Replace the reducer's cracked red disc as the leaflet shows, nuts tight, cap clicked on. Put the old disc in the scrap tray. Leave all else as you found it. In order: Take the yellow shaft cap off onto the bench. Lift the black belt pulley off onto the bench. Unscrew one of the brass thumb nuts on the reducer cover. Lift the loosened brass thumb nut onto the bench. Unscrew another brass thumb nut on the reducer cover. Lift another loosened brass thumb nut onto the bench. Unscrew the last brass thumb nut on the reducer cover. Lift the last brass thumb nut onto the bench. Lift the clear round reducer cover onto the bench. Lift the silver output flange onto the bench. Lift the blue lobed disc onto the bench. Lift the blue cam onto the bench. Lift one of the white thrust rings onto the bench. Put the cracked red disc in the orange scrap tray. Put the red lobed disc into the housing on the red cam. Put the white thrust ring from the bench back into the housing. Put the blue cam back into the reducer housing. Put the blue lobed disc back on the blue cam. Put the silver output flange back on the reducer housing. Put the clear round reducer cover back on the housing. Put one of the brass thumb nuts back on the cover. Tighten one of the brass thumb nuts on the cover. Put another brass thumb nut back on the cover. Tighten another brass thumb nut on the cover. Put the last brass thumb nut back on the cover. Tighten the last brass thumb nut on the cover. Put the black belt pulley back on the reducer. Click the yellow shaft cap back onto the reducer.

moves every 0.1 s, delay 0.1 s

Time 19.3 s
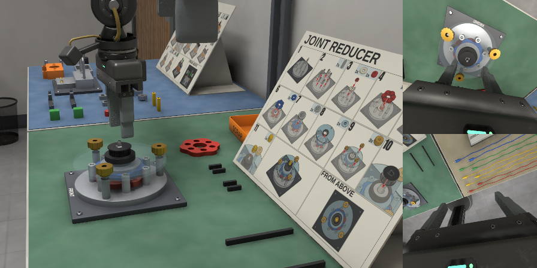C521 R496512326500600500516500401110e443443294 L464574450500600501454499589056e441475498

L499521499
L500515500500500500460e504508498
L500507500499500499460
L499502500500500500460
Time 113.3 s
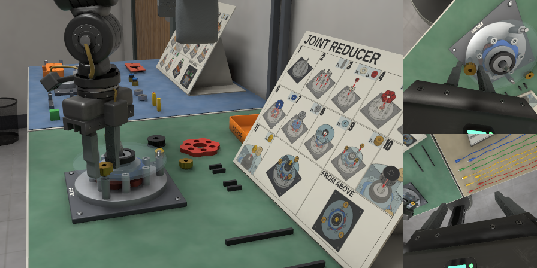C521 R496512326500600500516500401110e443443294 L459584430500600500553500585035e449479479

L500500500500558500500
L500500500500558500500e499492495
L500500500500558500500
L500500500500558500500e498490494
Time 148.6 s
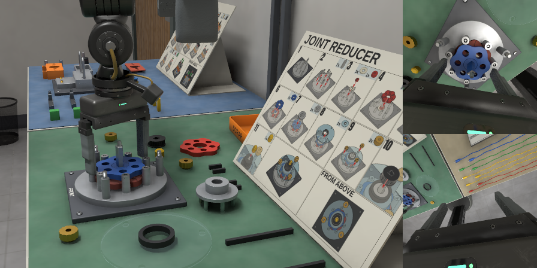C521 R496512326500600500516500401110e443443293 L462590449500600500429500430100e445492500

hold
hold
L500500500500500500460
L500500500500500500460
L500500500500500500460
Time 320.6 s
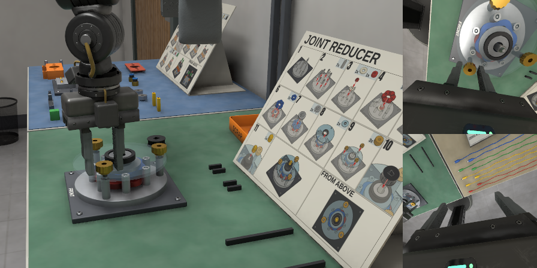C521 R497512325500600500515500401110e444443293 L460584430500600500590500544036e451476478

L500500500501442500500e502506503
L500500500501443500500
L500500500500442500500
L499500500500442500500e501508504
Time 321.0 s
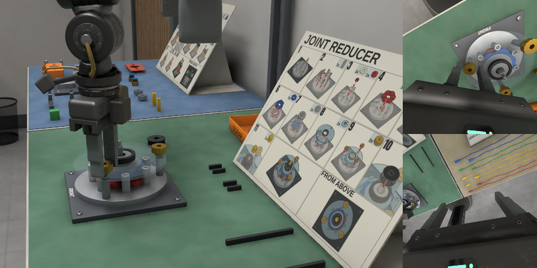C521 R497512325500600500515500401110e444443293 L460584430500600500519500598036e451480480

L499500500500442500500
L500500500500443500500
L500500500500443500500e500504502
L500500500501443500500
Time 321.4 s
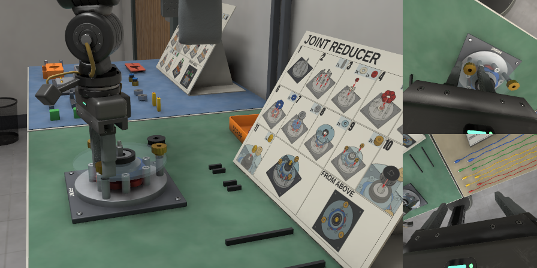C521 R497512325500600500515500401110e444443293 L460584430500600500441500581036e452483482

L500499500501443500500
L500499500500442500500
L500500501500443500500
L499501500500443500500e501506502
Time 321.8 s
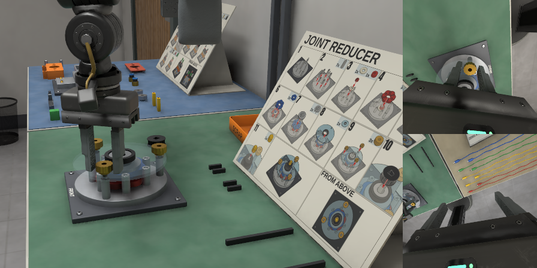C521 R497512325500600500515500401110e444443293 L460584430500600500401500511036e452486483

L500500500500443500500
L500499500500443500500
L500500500500446500464
L500500500500465500500e500501500
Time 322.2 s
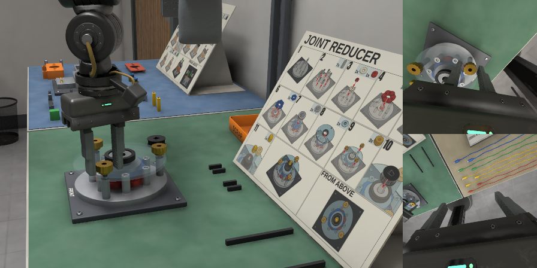C521 R497512325500600500515500401110e444443293 L460584430500600500424500435036e452489485

L500500500500486500500
hold
L500500500500504500500
L500500500500524500500
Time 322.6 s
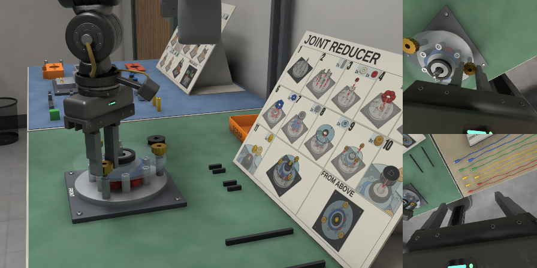C521 R497512325500600500515500401110e444443293 L460584430500600500448500415026e452489485

L500500500500545500500
L500500500500556500500
L500500500500557500500e499491497
L500500500500557500500
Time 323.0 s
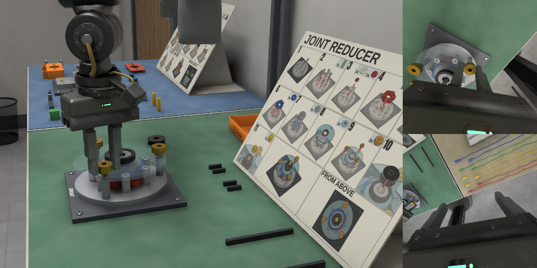C521 R497512325500600500515500401110e444443293 L460584430500600500412500453026e452488484

L500500500500558500500
L500500500500558500500
L500500500500558500500e500493496
L500500500500558500500
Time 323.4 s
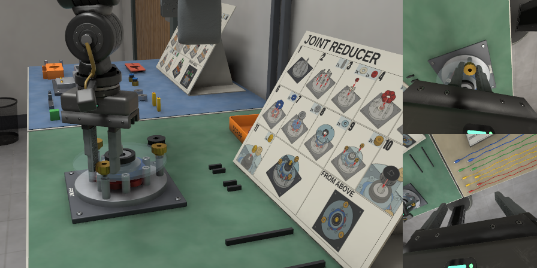C521 R497512325500600500515500401110e443443293 L460584430500600500406500533026e452485483

L500500500500559500500e499491496
L500500500500559500500
L500500500500558500500
L500500500500558500500e499492496
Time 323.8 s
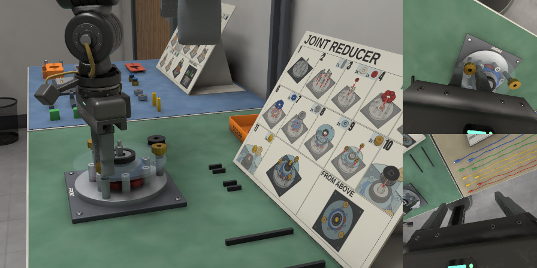C521 R497512325500600500515500401110e444443293 L460584430500600500462500592026e452482481

L500500500500559500500
L500500500500558500500
L500500500500558500500e498491495
L500500500500558500500
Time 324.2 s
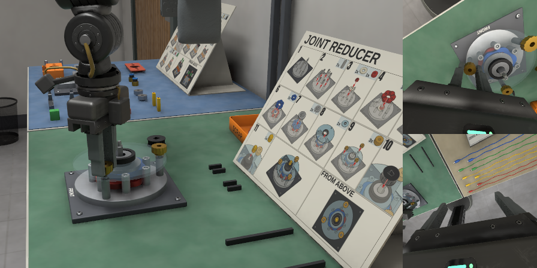C521 R497512325500600500515500401110e444443293 L460584430500600500543500590026e451479480

L500500500500559500500
L500500500500559500500
L500500500500558500500e499492494
L500500500500558500500
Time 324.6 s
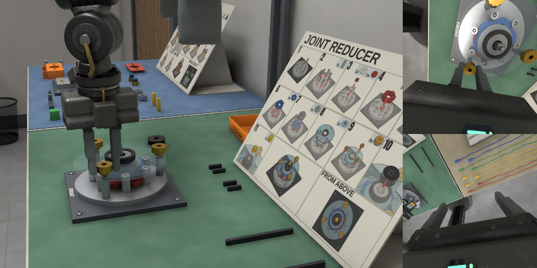C521 R497512325500600500515500401110e444443293 L460584430500600500596500529026e451476478

L500500500500558500500
L500500500500558500500e498492493
L500500500500558500500
L500500500500559500500
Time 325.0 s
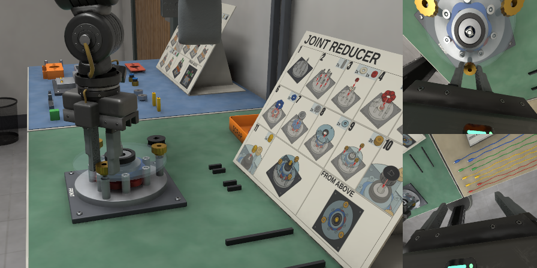C521 R497512325500600500515500401110e444443293 L460584430500600500586500449026e450473475

L500500500500554500500
L500500500500535500500
L500500500500514500500
hold
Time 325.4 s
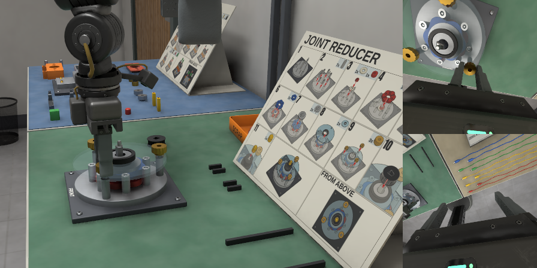C521 R497512325500600500515500401110e444443293 L460584430500600500532500405026e450471473

hold
L500500500500500500515
L500500500500500500510
hold
hold
